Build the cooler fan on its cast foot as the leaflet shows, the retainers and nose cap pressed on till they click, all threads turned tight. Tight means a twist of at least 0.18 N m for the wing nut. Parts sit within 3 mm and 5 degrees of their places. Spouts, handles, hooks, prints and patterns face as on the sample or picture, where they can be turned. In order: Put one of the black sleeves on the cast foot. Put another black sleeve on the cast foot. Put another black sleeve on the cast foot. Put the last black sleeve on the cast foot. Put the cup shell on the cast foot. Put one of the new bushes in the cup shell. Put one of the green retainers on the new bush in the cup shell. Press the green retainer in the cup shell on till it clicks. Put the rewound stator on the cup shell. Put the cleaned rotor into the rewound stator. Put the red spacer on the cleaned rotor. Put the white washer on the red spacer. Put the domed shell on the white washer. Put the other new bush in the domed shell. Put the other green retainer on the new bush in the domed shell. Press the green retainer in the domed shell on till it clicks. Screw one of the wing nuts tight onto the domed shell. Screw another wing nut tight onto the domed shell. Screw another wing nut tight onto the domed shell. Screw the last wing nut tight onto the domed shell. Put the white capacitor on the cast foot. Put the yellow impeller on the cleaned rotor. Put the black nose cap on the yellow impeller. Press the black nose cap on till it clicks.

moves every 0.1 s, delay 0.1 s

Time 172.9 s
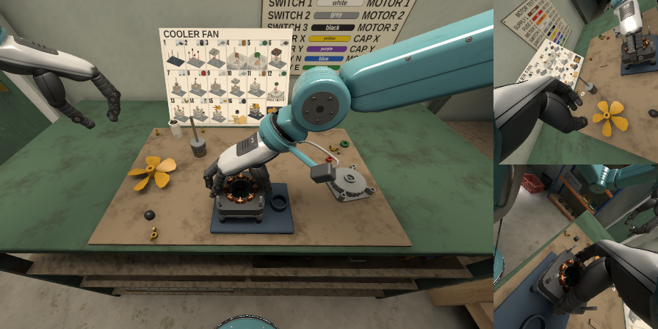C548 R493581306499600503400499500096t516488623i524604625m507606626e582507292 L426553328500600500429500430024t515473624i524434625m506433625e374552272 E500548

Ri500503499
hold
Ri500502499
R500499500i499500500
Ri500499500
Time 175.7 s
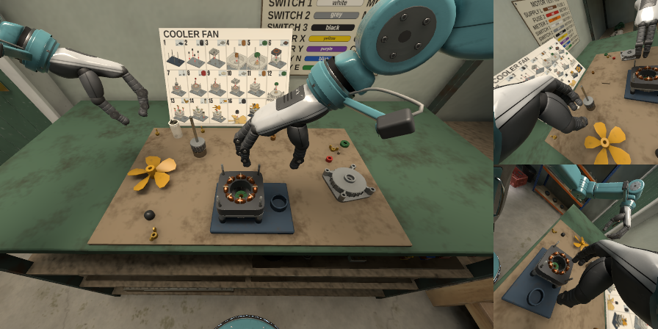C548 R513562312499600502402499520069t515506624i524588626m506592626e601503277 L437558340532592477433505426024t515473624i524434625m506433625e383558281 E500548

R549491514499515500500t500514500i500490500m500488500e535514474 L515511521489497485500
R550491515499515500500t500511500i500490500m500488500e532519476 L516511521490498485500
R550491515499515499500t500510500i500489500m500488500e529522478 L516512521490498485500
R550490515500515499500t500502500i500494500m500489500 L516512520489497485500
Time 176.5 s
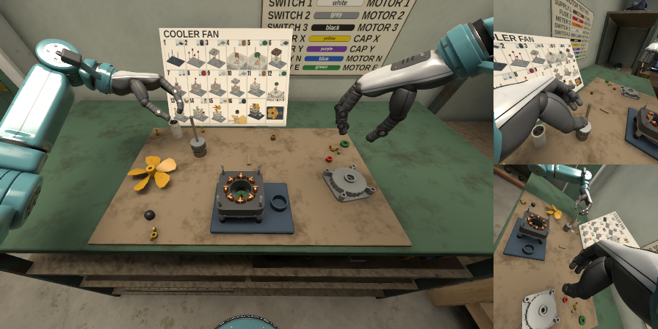C548 R554555323499600500420499560028t515526624i524567625m506569625e622518258 L451566356566561456441507420024t515473624i524434625m506433625e399564292 E500548

R540492511500512499500t501509498i500496499m500494499 L506504508496498494500
R529495509500509499500t499494501i501504501m500502501 L503502504
R519497507500506499500 L501501501
R509498503500503500500
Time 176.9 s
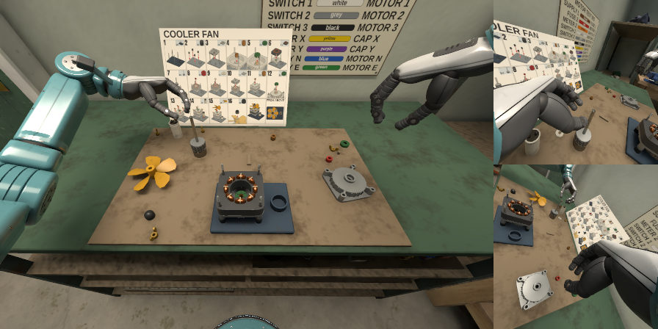C548 R567553327500600500429500570027t515527624i524568625m506568625e625521254 L453567358570556455442507419024t515473624i524434625m506433625e401565293 E500548

L499500500500500500500
L500500500
hold
hold
R500500500
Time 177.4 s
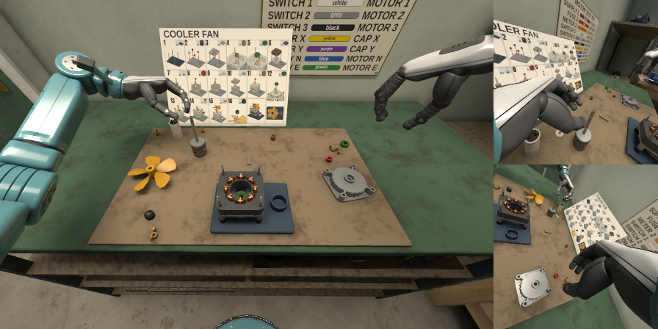C548 R568552328500600500430500571030t515524624i524569626m506569625e625521254 L453567358570556455442507419024t515473624i524434625m506433625e401565293 E500548

hold
L503501498
L509504493
L512506491
L512507491
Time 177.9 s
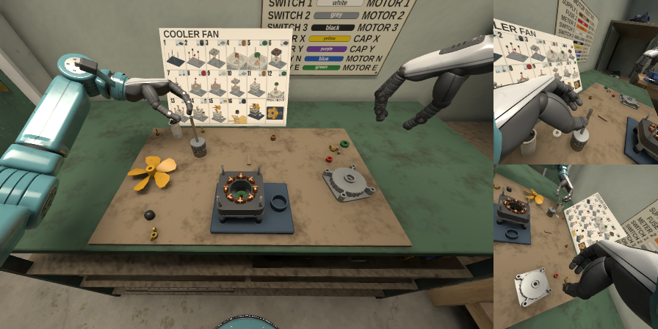C548 R568552328500600500430500571030t515524624i524569626m506569625e625521254 L456569356570556455442507419024t515473624i524434625m506433625e401568291 E500548

L511507493
L510507493
L507505495
L503503498
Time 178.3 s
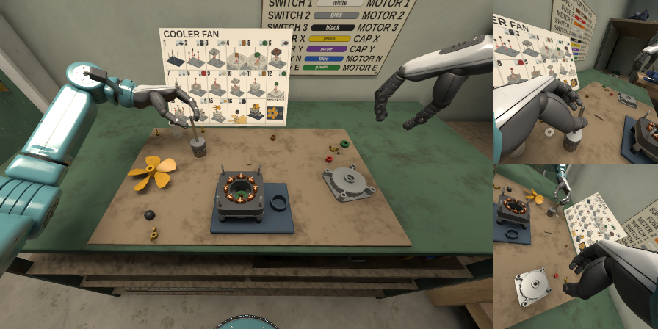C548 R568552328500600500430500571030t515524624i524569626m506569625e625521254 L460571353570556455443507418024t515473624i524434625m506433625e400572289 E500548

hold
Lt500497500i500502500m500503500
Lt500495500i500504500m500505500
Li500504500m500505500
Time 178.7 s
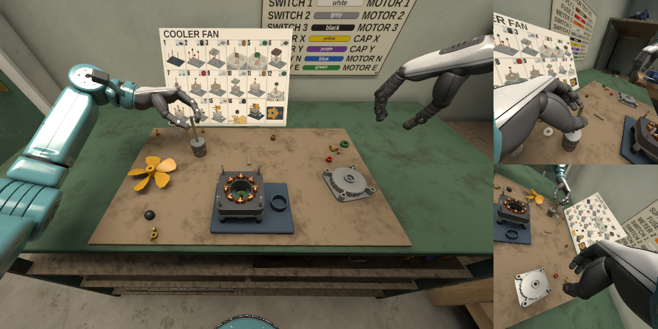C548 R568552328500600500430500571030t515524624i524569626m506569625e625521254 L460572353570556455443507418020t515470624i524436625m506436625e400572289 E500548

Lt500496500i500504500m500505500
Lt500496500i500504500m500505500
Lt500496500i500504500m500505500
Lt500496500i500505500m500505500
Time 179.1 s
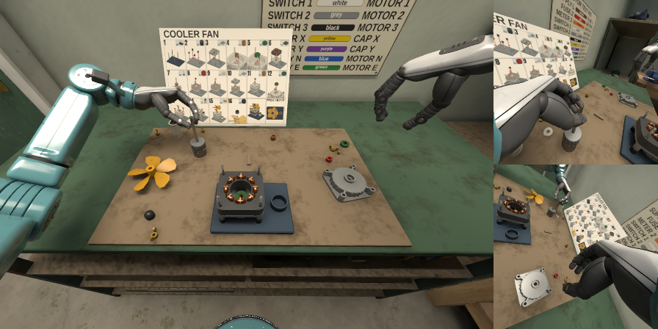C548 R568552328500600500430500571030t515524624i524569626m506569625e625521254 L460572353570556455442507418009t515465624i524441625m506442625e400572289 E500548

Lt500496500i500505500m500505500
Lt500496500i500505500m500505500
Lt500501500i500505500m500500499
Lt501494498i499502499m500503498
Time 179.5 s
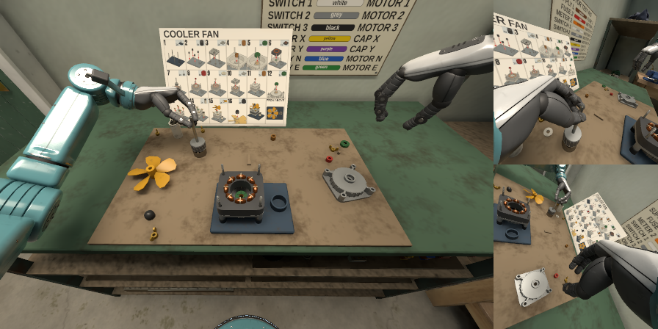C548 R568552328500600500430500571030t515524624i524569626m506569625e625521254 L460571353570556455442507418004t515464625i524445626m506445626e400572289 E500548

Lt501487496i498504498m500505497
Lt502482494i498506497m499507497
Lt501484494m499507497
Li499508497m499508496
